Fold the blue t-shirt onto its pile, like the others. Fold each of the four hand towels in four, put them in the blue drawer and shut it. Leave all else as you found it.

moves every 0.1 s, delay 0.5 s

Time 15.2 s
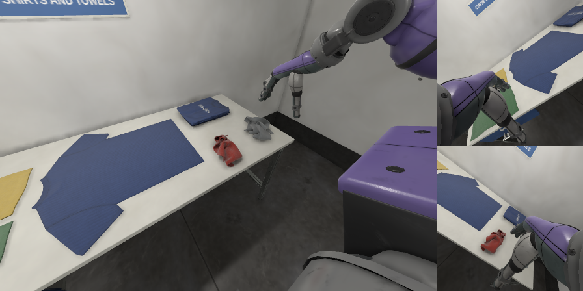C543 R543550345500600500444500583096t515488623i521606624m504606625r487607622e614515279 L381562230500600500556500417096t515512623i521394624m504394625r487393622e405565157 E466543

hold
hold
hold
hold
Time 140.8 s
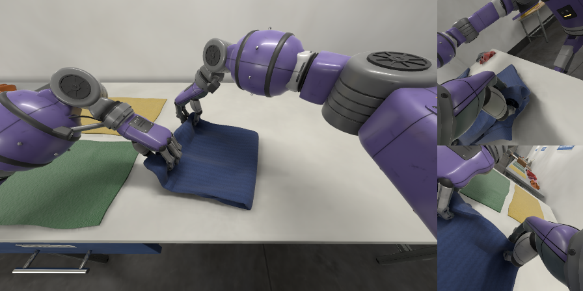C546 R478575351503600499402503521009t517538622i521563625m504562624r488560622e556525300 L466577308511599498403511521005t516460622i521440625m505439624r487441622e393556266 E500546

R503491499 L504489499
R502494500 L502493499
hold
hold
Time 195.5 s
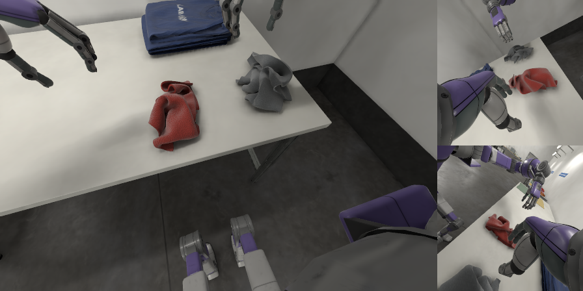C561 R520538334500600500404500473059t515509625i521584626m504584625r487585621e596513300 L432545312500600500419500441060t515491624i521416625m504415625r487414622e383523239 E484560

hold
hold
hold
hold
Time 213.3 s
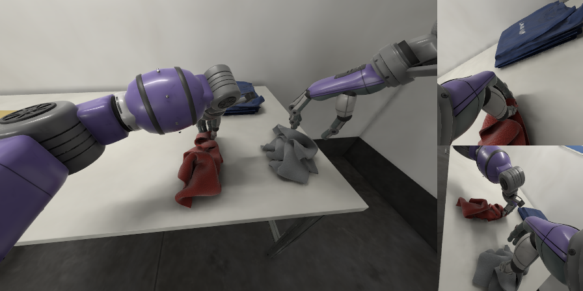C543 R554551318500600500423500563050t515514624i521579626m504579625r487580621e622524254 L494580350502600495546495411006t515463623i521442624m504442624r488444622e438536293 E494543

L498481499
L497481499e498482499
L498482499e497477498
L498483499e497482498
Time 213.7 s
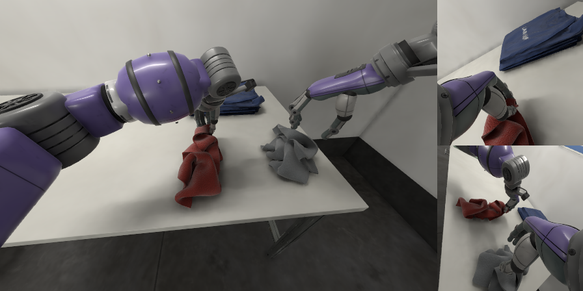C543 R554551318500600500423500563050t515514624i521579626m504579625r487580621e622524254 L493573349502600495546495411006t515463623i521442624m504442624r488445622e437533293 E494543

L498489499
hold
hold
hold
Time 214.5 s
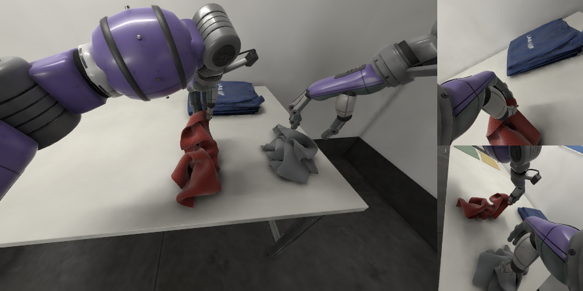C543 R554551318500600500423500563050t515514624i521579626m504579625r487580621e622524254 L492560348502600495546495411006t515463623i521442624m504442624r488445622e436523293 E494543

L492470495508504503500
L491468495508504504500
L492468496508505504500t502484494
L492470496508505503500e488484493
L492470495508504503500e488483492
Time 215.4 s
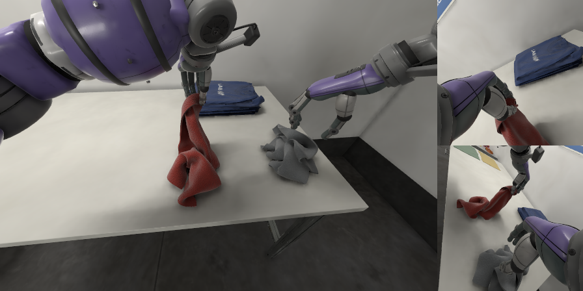C543 R554551319500600500423500563050t515514624i521579626m504579625r487580621e622524254 L487543346496599511538511408005t515462623i521441625m504442624r488445622e429515290 E494543

L491470495508504503500
L490470496509505502500
L489470496510506501500i499511496
L488470496510506501500
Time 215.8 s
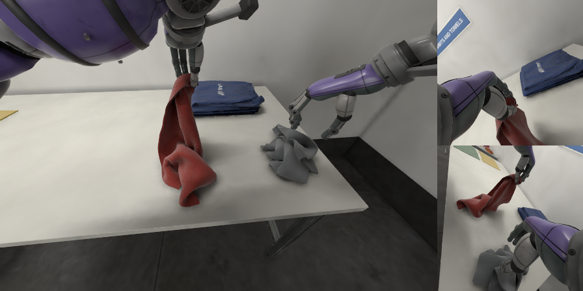C543 R554551319500600500423500563050t515514624i521579626m504579625r487580621e622525254 L484530345493597524531525408005t515462623i521441625m504441625r488445622e425508286 E494543

L488470496510506501500e481493486
L488470496511506500500e481493485
L488469496511506500500
L488469496511506501500
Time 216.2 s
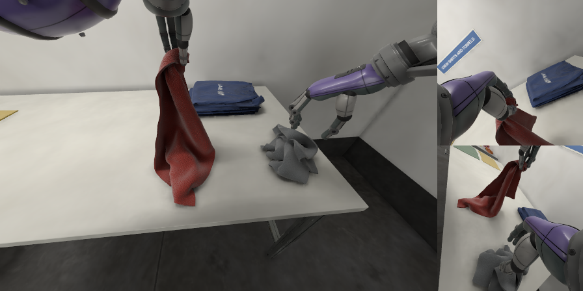C543 R554551319500600500423500563050t515514624i521579626m504579625r487580621e622524254 L479517343491592537523538410005t516461623i521441625m504441625r488446622e419505282 E494543

L488470496510506501500
L488470496510507500500
L488470496511507500500
L488471497511506501500e485501487
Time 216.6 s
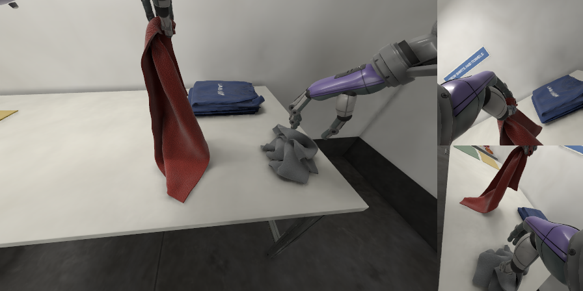C543 R554551319500600500423500563050t515514624i521579626m504579625r487580621e622524254 L474504342495585552515552416005t516461623i521441625m504441625r488446622e411502276 E494543

L488470497511506501500e485500486
L488470496510506500500e486500486
L487471496510506500500
L487470497511506501500
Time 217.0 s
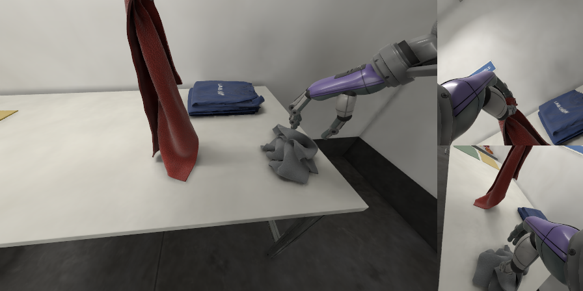C543 R554551319500600500423500563050t515514624i521579626m504579625r487580621e622524254 L470490341500577564506564423005t516461623i521441625m504441625r488446622e405502271 E494543

L488470497511506501500
L488470497511507500500
L488473497510506500500
L492483498507504500500
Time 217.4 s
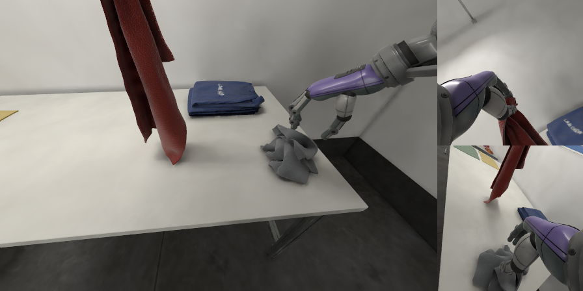C543 R554551319500600500423500563050t515514624i521579626m504579625r487580621e622525254 L465477340505566575499575434005t516461623i521441625m504441625r488446622e399503265 E494543

hold
hold
hold
hold
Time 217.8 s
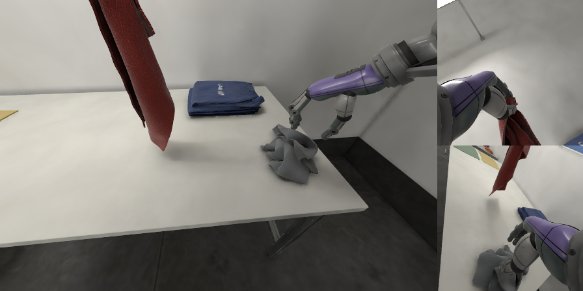C543 R554551319500600500423500563050t515514624i521579626m504579625r487580621e622524254 L460464339512554584493584447004t516461623i521441625m504441625r488446622e395504262 E494543

E507488
E523463
E541434
E552417
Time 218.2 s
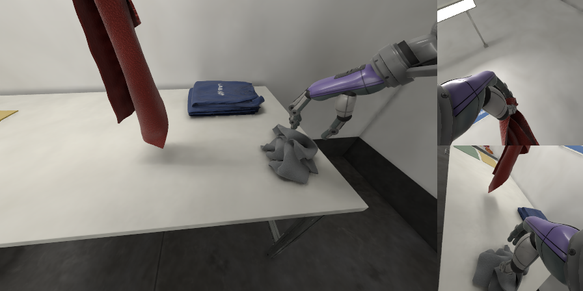C543 R554551319500600500423500563050t515514624i521579626m504579625r487580621e622524254 L458461339514550585492587451004t517460623i521441625m504441625r488446622e394505261 E494543

E549421
E533447
hold
hold
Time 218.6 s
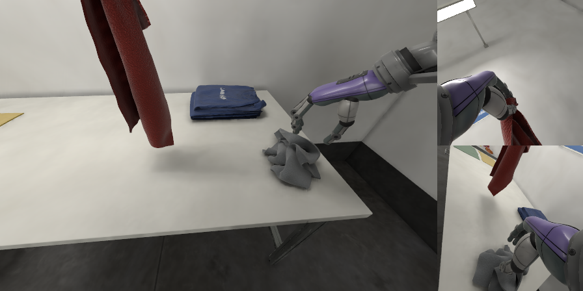C539 R558553315500600500426500567050t515514624i521579626m504579625r487580621e623526247 L464463340518550585490587451004t517460623i521441625m504441625r488446622e396507266 E497539

hold
hold
hold
hold
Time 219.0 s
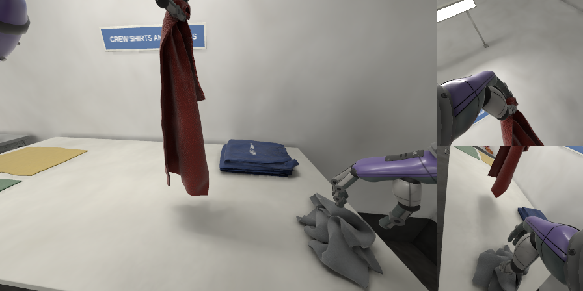C522 R573559301500600500440500580050t515514624i521579626m504579625r487580621e624533222 L485469343534550580481587454004t517460623i521441625m504441625r488446622e405513283 E508521

hold
hold
hold
hold
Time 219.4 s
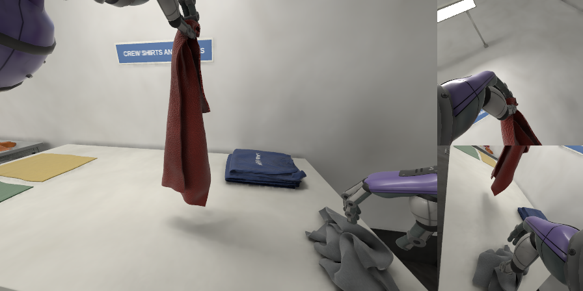C521 R574560300500600500441500580050t515514624i521579626m504579625r487580621e624533221 L487470343535550579480587454004t517460623i521441625m504441625r488446622e406514285 E509520

hold
hold
hold
hold
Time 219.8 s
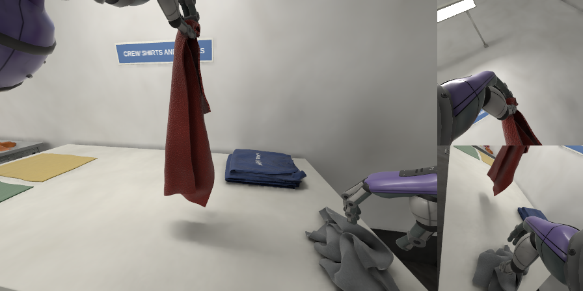C521 R574560300500600500441500580050t515514624i521579626m504579625r487580621e624533221 L487470343535550579480587454004t517460623i521441625m504441625r488446622e406514285 E509520

hold
hold
hold
hold
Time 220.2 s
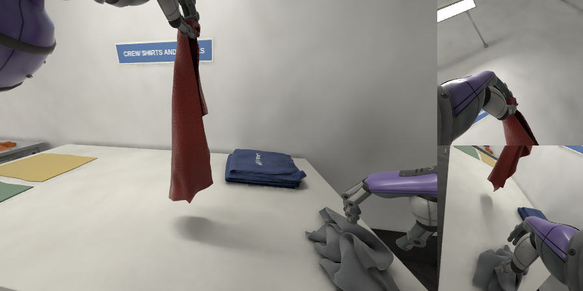C521 R574560300500600500441500580050t515514624i521579626m504579625r487580621e624533221 L487470343535550579480587454004t517460623i521441625m504441625r488446622e406514285 E509520

hold
R493498504499503506500r500499500 L500498500
R485497509497506511500t500501500i500499500 L500496500
R482496511496508513500 L500495500
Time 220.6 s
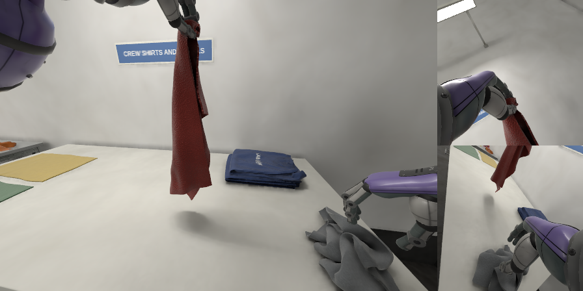C521 R574560300500600500441500580050t515514624i521579626m504579625r487580621e624533221 L487470343535550579480587454004t517460623i521441625m504441625r488446622e406514285 E509520

R482496511497508514500r500499500 L500496500
R482496511497508514500m500499500 L500496500
R482497510497508514500t500501500i500499500r500499500 L500496500
R482497511497508514500 L500496500
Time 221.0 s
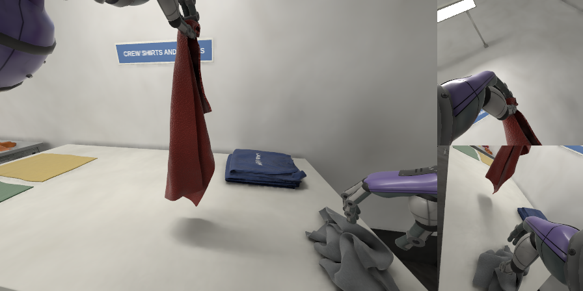C520 R572559302494600499443498582050t515514624i521579626m504579625r487580621e624533223 L487469344535550579480587454004t517460623i521441625m504441625r488446622e406513285 E509520

R482497510497507513500r500499500 L500496500
R482497510497508514500t500501500m500499500 L500496500
R482497510497508514500i500499500m500499500r500499500 L500496499
R482498510497508514500t500505500i500497500m500499500 L500496499
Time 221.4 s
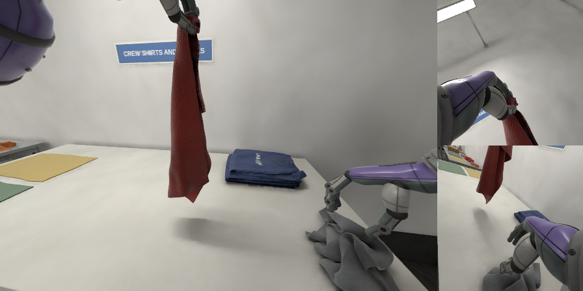C520 R563557306474596495454492589048t515515624i521578626m504579625r487579621e624533226 L487468344535550579480587454004t517460623i521441625m504441625r488446622e407512285 E509520

R482498510497508513500t500501500i500499500r500499500 L500496500
R482498510497508513500m500499500 L500496500
R482497510497507514500t500499500r500499500e499499506 L500496500
R482497510497507514500 L500496500
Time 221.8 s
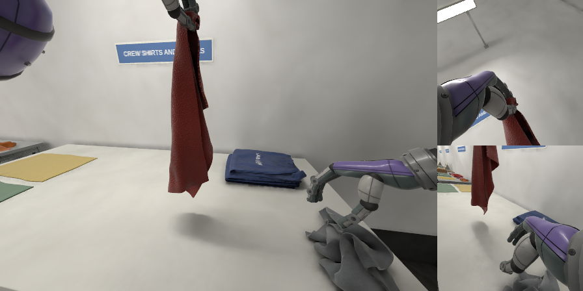C521 R555556311455589495467488594047t515516624i521578626m504578625r487578621e623534229 L487466344535550579480587454004t517460623i521441625m504441625r488446622e407511285 E509520

R482497509497508514500i500499500r500499500 L500496500
R481499509496508514500m500499500 L500496500e500495497
R482498510497508513500t500501500r500499500 L500496500
R482497510497508513500 L499496500
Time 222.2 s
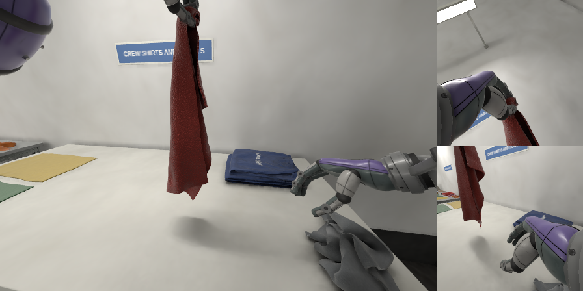C521 R546554315437578497480488597044t515518624i521576626m504577625r487577621e622535232 L487464343535550579480587454004t517460623i521441625m504441625r488446622e408511285 E509520

R481498510497508514500i500499500r500499500 L500496500
R481498510497508514500t500501500m500499500 L500496500
R482498509497508513500m499500500r500499500 L500496500e504501504
R481498509496508514500t500501500m500499500 L500495500
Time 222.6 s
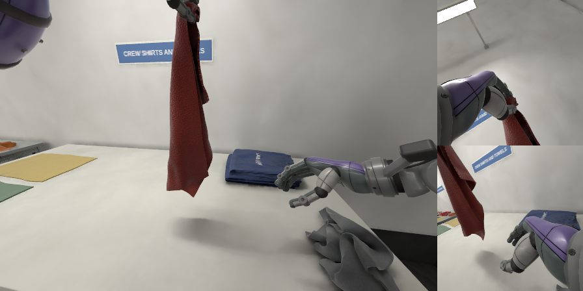C521 R539553319424565500492490599043t515517624i521576626m504576625r488576622e622535235 L487463343535550579480587454004t517460623i521441625m504441625r488446622e408509284 E509520

R482498509496508513500 L500496500
R488499505498505509500
R496499502
hold
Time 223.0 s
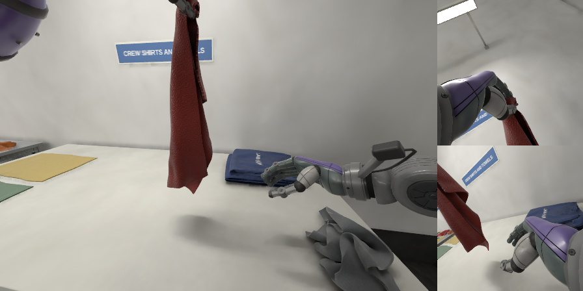C521 R529551324412547508506495600041t515518624i521575626m504575625r488576622e620536240 L487461343535550579480587454004t517460623i521441625m504441625r488446622e409508285 E509520

hold
hold
hold
hold
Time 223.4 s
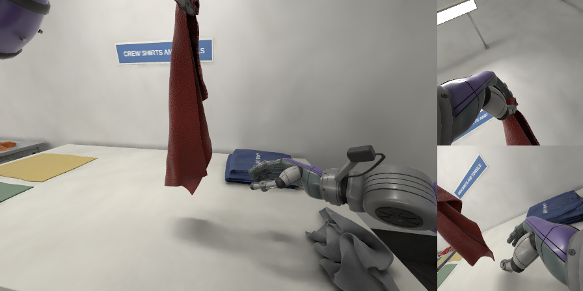C521 R523550327407534514515500599040t515519624i521575626m504574625r488575622e618539244 L487460343535550579480587454004t517460623i521441625m504441625r488446622e410508285 E509520

R501500499
hold
hold
hold
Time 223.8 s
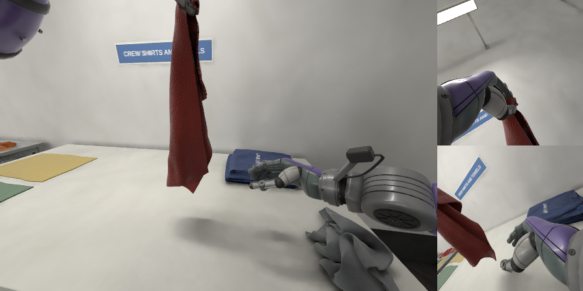C521 R523550327407534514515500599040t515519624i521575626m504574625r488575622e618539245 L487460343535550579480587454004t517460623i521441625m504441625r488446622e410508285 E509520

hold
hold
hold
hold
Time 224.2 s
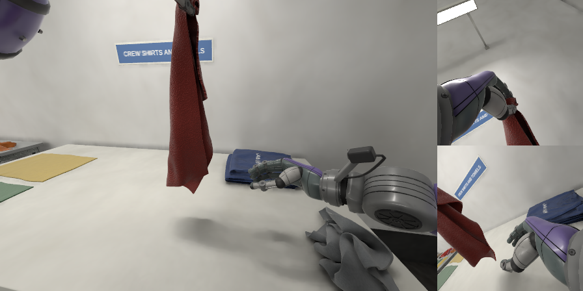C521 R523550327407534514515500599040t515519624i521575626m504574625r488575622e618539244 L487460343535550579480587454004t517460623i521441625m504441625r488446622e410508285 E509520

hold
hold
hold
hold
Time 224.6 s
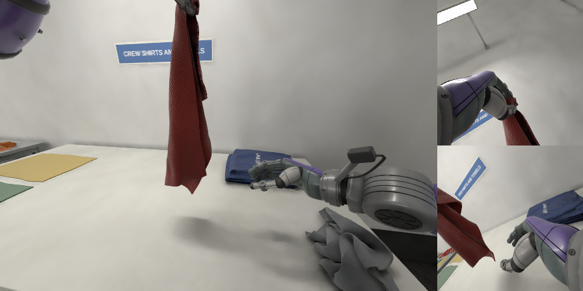C521 R523550327407534514515500599040t515519624i521575626m504574625r488575622e618539244 L487460343535550579480587454004t517460623i521441625m504441625r488446622e410508285 E509520

hold
hold
hold
hold
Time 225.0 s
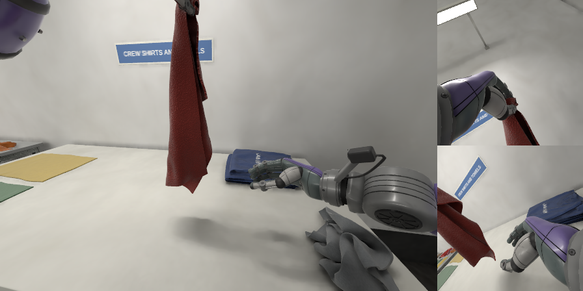C521 R523550327407534514515500599040t515519624i521575626m504574625r488575622e618539244 L487460343535550579480587454004t517460623i521441625m504441625r488446622e410508285 E509520

hold
hold
hold
hold
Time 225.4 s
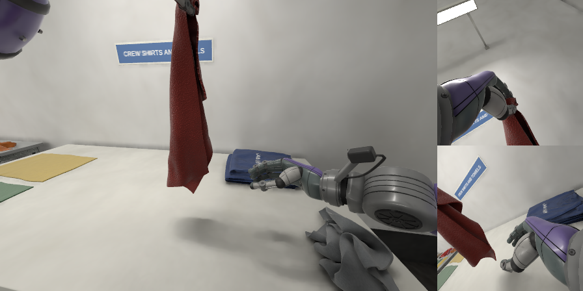C521 R523550327407534514515500599040t515519624i521575626m504574625r488575622e618539244 L487460343535550579480587454004t517460623i521441625m504441625r488446622e410508285 E509520

hold
hold
hold
hold
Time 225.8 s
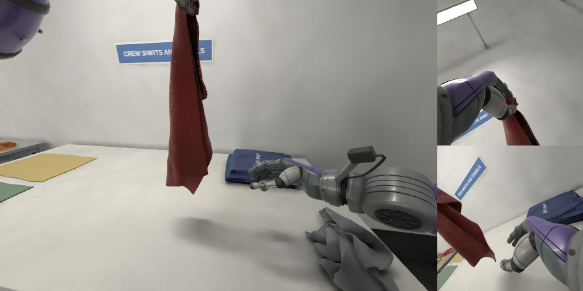C521 R523550327407534514515500599040t515519624i521575626m504574625r488575622e618539244 L487460343535550579480587454004t517460623i521441625m504441625r488446622e410508285 E509520

hold
hold
hold
hold
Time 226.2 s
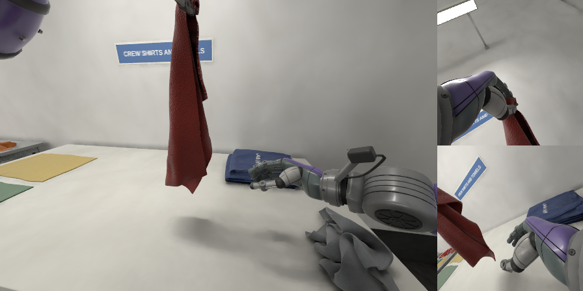C521 R523550327407534514515500599040t515519624i521575626m504574625r488575622e618539244 L487460343535550579480587454004t517460623i521441625m504441625r488446622e410508285 E509520

hold
hold
hold
hold
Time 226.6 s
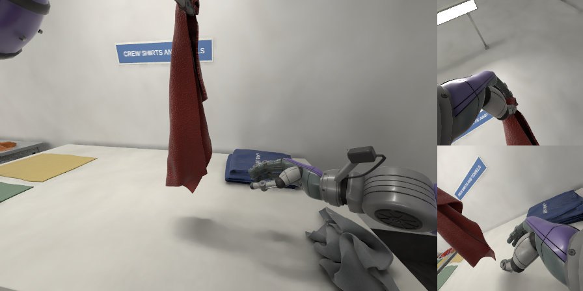C521 R523550327407534514515500599040t515519624i521575626m504574625r488575622e618539244 L487460343535550579480587454004t517460623i521441625m504441625r488446622e410508285 E509520

hold
hold
hold
hold
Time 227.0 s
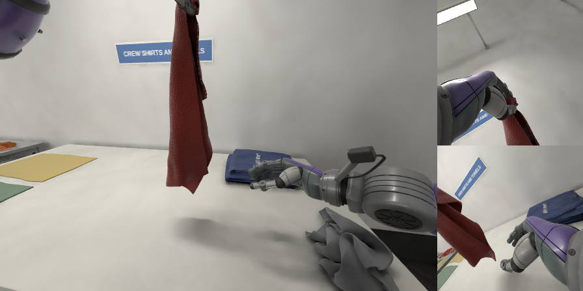C521 R523550327407534514515500599040t515519624i521575626m504574625r488575622e618539244 L487460343535550579480587454004t517460623i521441625m504441625r488446622e410508285 E509520

hold
hold
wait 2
R492506503500500502500
R485512507501500505500
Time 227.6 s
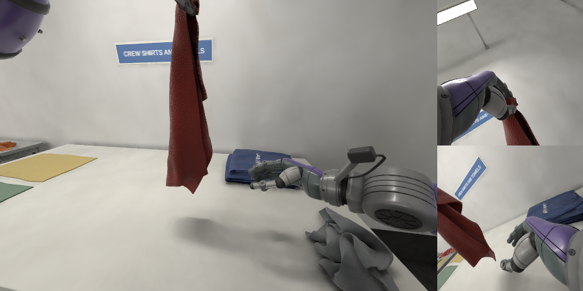C521 R523550327407534514515500599040t515519624i521575626m504574625r488575622e618539244 L487460343535550579480587454004t517460623i521441625m504441625r488446622e410508285 E509520

R482516509501500506500
R482517509501500506500
R483516509501500506500
R482516509501500506500e487528513
R482515509501501506500e487527511
R482515508501501506500e485529510
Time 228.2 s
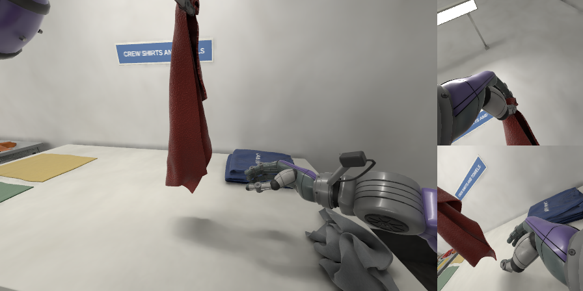C521 R519553329406530515515500599040t515519624i521575626m504574625r488575622e616546249 L487460343535550579480587454004t517460623i521441625m504441625r488446622e410508285 E509520

R483510506e485524509
R482505504
R483501503500500500500
R483502502
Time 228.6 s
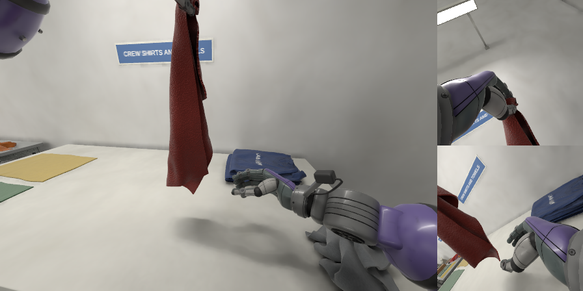C521 R511560333403522515515500599040t515519624i521575626m504574625r488575622e610557254 L487460343535550579480587454004t517460623i521441625m504441625r488446622e410508285 E509520

R483501502
R483501503
R482502503
R482502503
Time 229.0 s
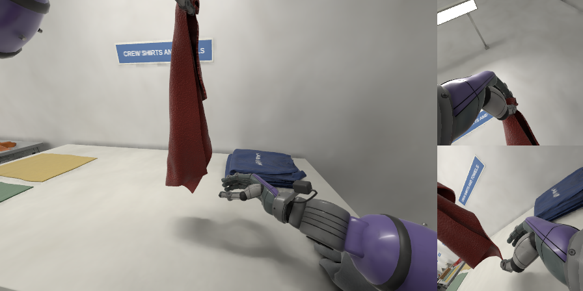C521 R505563335403517515516500599040t515519624i521575626m504574625r488575622e606564257 L487460343535550579480587454004t517460623i521441625m504441625r488446622e410508285 E509520

R483502503
R483500502
R490497502
R496493501
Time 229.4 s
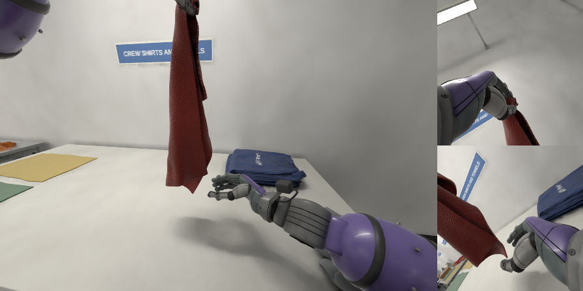C521 R497564336403517515515500599040t515519624i521575626m504574625r488575622e599569263 L487460343535550579480587454004t517460623i521441625m504441625r488446622e410508285 E509520

R500491500
R500490500
R500490500e502490504
R500490500
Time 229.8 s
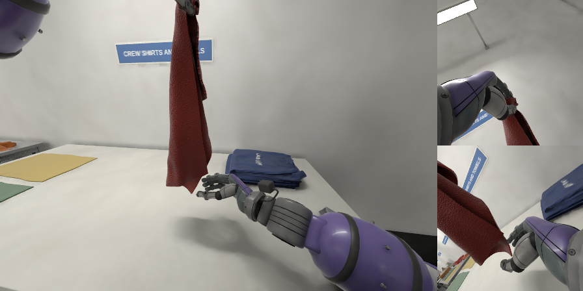C521 R489564338403518515515500599040t515519624i521575626m504574625r488575622e593571266 L487460343535550579480587454004t517460623i521441625m504441625r488446622e410508285 E509520

R500490500
R500490500
R500490501
R500491501
